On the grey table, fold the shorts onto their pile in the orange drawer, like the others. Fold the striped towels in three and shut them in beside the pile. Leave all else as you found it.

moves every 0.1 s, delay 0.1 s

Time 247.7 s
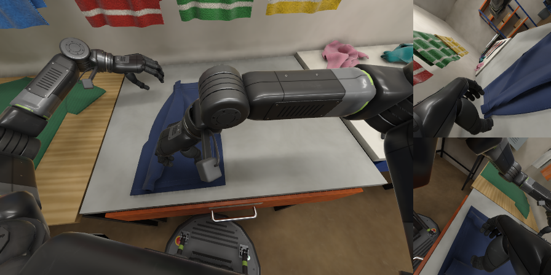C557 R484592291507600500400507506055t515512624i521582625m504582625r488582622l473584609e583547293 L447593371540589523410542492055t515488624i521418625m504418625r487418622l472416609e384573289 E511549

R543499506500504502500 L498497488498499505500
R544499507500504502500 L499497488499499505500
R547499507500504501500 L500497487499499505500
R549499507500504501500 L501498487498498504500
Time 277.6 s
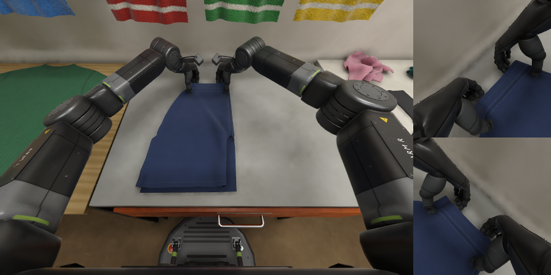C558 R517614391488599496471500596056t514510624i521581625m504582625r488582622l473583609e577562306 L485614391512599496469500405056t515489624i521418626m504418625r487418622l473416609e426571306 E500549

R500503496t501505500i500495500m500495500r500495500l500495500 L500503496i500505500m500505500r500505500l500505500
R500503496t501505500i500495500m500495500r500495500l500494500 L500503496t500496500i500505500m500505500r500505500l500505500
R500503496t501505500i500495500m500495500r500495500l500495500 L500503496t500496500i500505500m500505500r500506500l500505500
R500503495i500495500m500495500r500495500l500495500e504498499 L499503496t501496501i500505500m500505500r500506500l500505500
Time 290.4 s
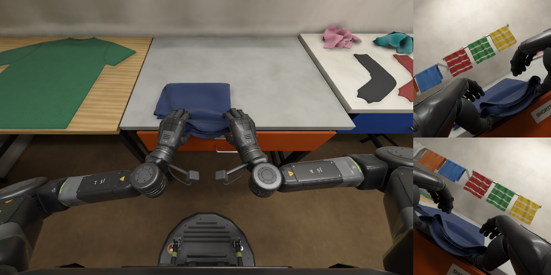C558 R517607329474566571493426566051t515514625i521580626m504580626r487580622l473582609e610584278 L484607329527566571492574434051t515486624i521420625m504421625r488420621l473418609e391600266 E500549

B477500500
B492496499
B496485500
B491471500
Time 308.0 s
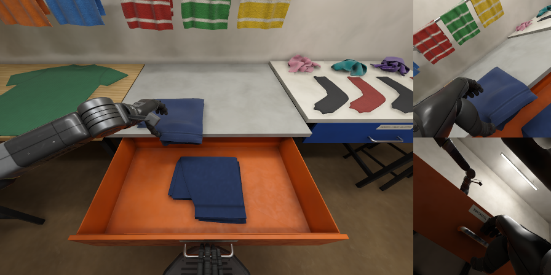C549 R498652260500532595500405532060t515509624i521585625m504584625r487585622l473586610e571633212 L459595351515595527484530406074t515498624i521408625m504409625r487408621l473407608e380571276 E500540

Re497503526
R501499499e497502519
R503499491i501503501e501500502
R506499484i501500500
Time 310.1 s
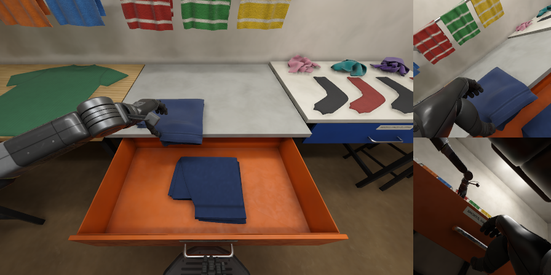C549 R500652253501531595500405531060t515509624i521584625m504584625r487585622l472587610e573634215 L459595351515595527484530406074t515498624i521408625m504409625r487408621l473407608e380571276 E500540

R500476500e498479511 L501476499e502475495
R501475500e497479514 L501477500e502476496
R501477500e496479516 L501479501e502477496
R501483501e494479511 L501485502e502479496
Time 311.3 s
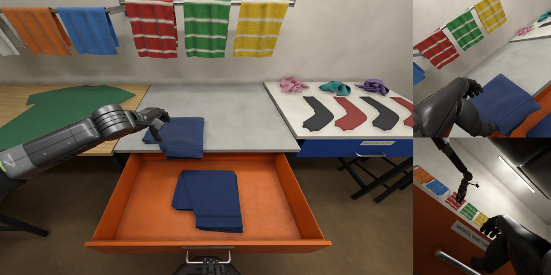C545 R500655262501531595500405531060t515509624i521584625m504584625r487585622l472587610e570637231 L459598360515595527484530406074t515498624i521408625m504409625r487408621l473407608e382572282 E500540

R558499502499491500500i500507500r500507500e567477491
R554499502499491500500l500503499e562472484
R550499502499491500500e555469484
R547499502500491500500e548468494
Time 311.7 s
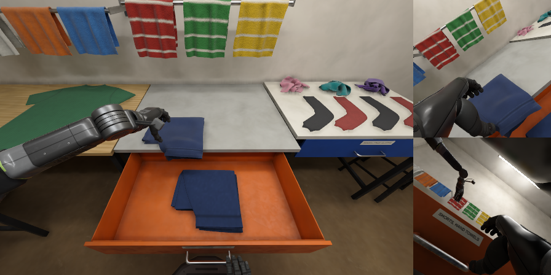C545 R520655262490533594496406533074t515502624i521591625m504591625r487592622l472594608e594628227 L459598360515595527484530406074t515498624i521408625m504409625r487408621l473407608e381572282 E500540

R544499502500490500500
R541499503499491500500
R537499502499491500500 L501500501
R534499501499491500500
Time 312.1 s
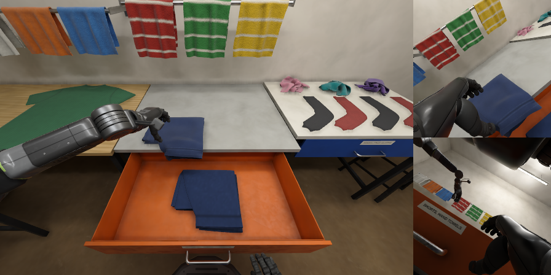C545 R538655263477534591491406533075t515502624i521592625m504592625r487592622l472593608e612615227 L459598360515595527484530406074t515498624i521408625m504409625r487408621l473407608e381572282 E500540

R531499502499491500500
R527498501498491499500
R524493501497489498500
R521486501495488497500
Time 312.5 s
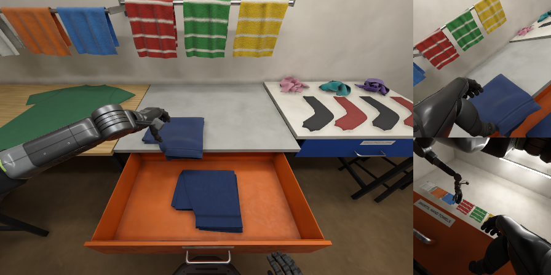C545 R551654263465536586486407534075t515502624i521592625m504592625r487592622l472593608e622604230 L459598360515595527484530406074t515498624i521408625m504409625r487408621l473407608e381572282 E500540

R519478502495487496500
R518472502494486496500
R516468502494486496500
R514467501495486497500
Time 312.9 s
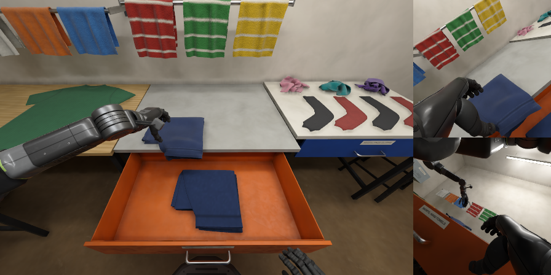C545 R559647263452545575475411537075t515502624i521592625m504592625r487592622l472593608e632585232 L459598360515595527484530406074t515498624i521408625m504409625r487408621l473407608e381572282 E500540

R512468502495487497500
R511471504495488496500
R508475512494490495500
R505478520494493495500
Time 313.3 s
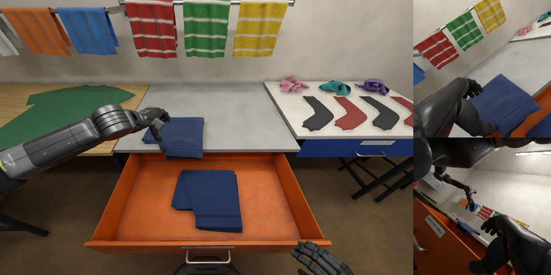C545 R564634263442554561462416538075t515502624i521592625m504592625r487592622l472593608e637562230 L459598360515595527484530406074t515498624i521408625m504409625r487408621l473407608e381572282 E500540

R502484522496496496500
R500489522497498496500
R499491521497498497500
R499491521498498497500
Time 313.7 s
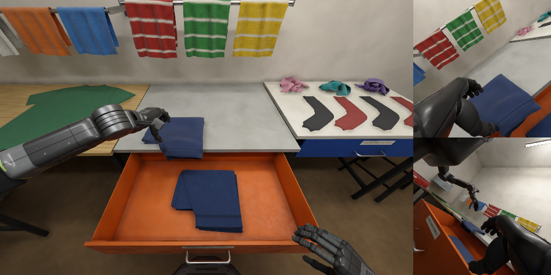C545 R565628271441562552454421541075t515502624i521592625m504592625r487592622l472593608e637549227 L459598360515595527484530406074t515498624i521408625m504409625r487408621l473407608e381572282 E500540

R500493517498499497500e499490505
R499496509e499495509
R499499502500500500500e500499505
hold
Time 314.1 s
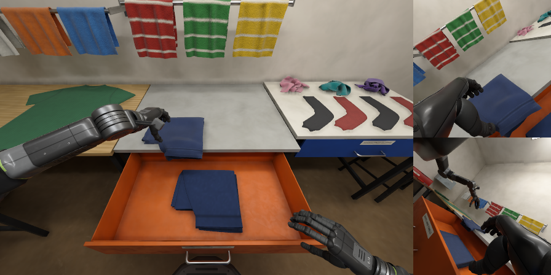C545 R565626278443566549450425543075t515502624i521592625m504592625r487592622l472593608e637545228 L459598360515595527484530406074t515498624i521408625m504409625r487408621l473407608e381572282 E500540

hold
hold
hold
R499499500
R498499500
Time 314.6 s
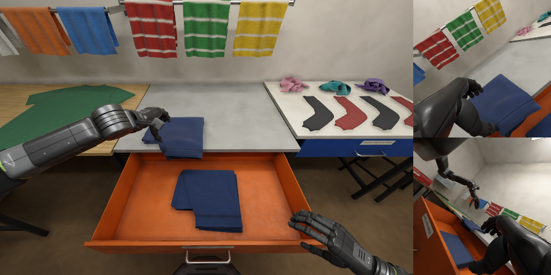C545 R565625278443565550451424542075t515502624i521592625m504592625r487592622l472593608e637545228 L459598360515595527484530406074t515498624i521408625m504409625r487408621l473407608e381572282 E500540

hold
hold
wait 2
R499499503
R499498508502502501500
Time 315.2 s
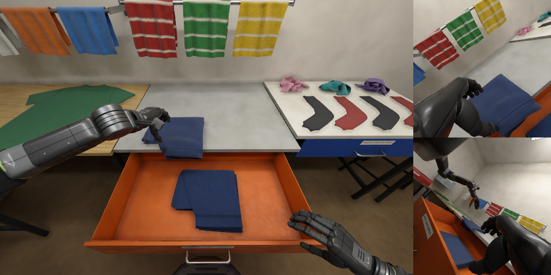C545 R565625278442565550451424542075t515502624i521592625m504592625r487592622l472593608e637545228 L459598360515595527484530406074t515498624i521408625m504409625r487408621l473407608e381572282 E500540

R500497514504505501500
R500496520505507502500
R501494526506508502500
R502492531507510502500
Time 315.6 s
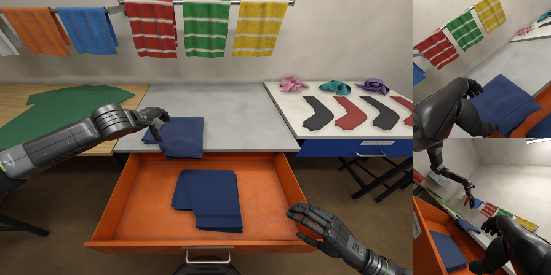C545 R565624285445561557455421541075t515502624i521592625m504592625r487592622l472593608e637548229 L459598360515595527484530406074t515498624i521408625m504409625r487408621l473407608e381572282 E500540

R503491536508513503500
R503490540509515503500
R505489544509516503500
R507487546508518504500
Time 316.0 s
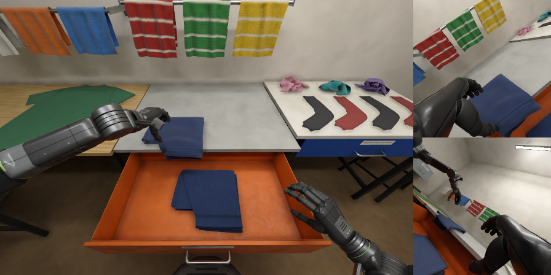C545 R567620301455551573466414539075t515502624i521592625m504592625r487592622l472593608e637555230 L459598360515595527484530406074t515498624i521408625m504409625r487408621l473407608e381572282 E500540

R508487547507519504500
R508487548506520504500
R509488548505521505500
R508489547502521505500e493528521
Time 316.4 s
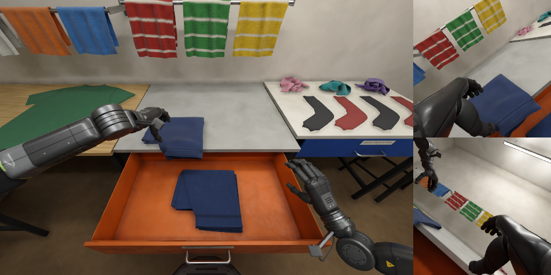C545 R571615322474541587482409537075t515502624i521592625m504592625r487592622l472593608e636566235 L459598360515595527484530406074t515498624i521408625m504409625r487408621l473407608e381572282 E500540

R507489547500521505500e491526525
R504490546497520505500e489526527
R500494541494519505500e488525527
R495496539491517506500e485524530
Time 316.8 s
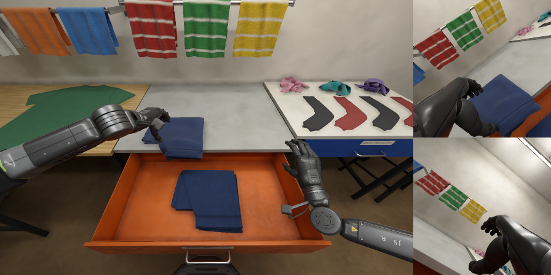C545 R575611341496541591501409541075t515502624i521592625m504592625r487592622l472593608e633577244 L459598360515595527484530406074t515498624i521408625m504409625r487408621l473407608e381571282 E500540

R490497536489514506500e483521532
R484498532487511505500
R477498529485507505500
R471497525484504505500
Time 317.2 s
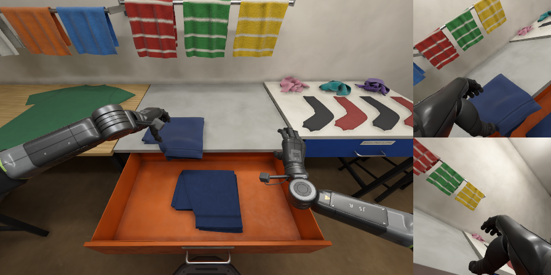C545 R571611356509556582517418554075t515502624i521592625m504592625r487592622l472593608e627587257 L459598360515595527484530406074t515498624i521408625m504409625r488408621l473407608e381572282 E500540

R465497519483500504500
R460495514483497503500
R456493510483494503500
R454491505483491502500
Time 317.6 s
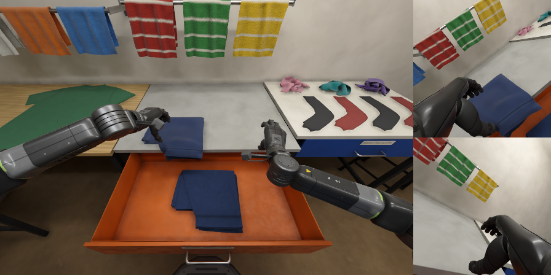C545 R556611364504575566521434572075t515502624i521592625m504592625r487592622l472593608e618591271 L459598360515595527484530406074t515498624i521408625m504409625r487408621l473407608e381572281 E500540

R453490501484489501500
R454488497486488501500
R455487493487487501500e479498523
R458486490489486500500e480498520
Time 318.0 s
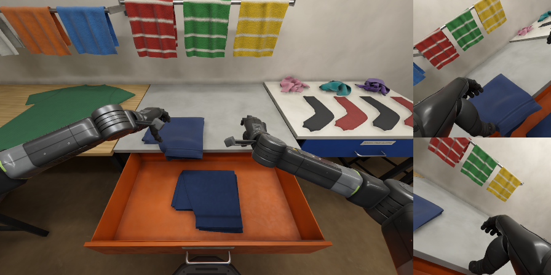C545 R536607363494587548509453588075t515502624i521592625m504592625r487592622l472593608e609589283 L459598360515595527484530406074t515498624i521408625m504409625r487408621l473407608e381572281 E500540

R461487489490486500500
R465486488492487500500
R470487488493488500500
R476489488495490499500
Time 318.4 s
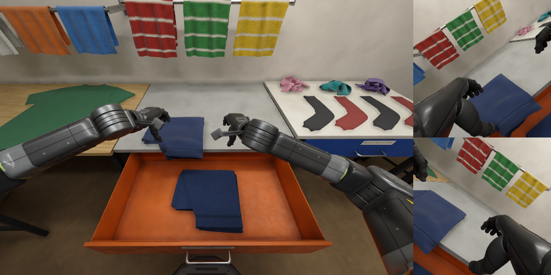C545 R519602358486593534491465593075t515502624i521592625m504592625r487592622l472593608e601587291 L459598360515595527484530406074t515498624i521408625m504409625r487408621l473407608e381571281 E500540

R482491490496492499500
R487493492497494500500
R492495495498496500500
R497497497
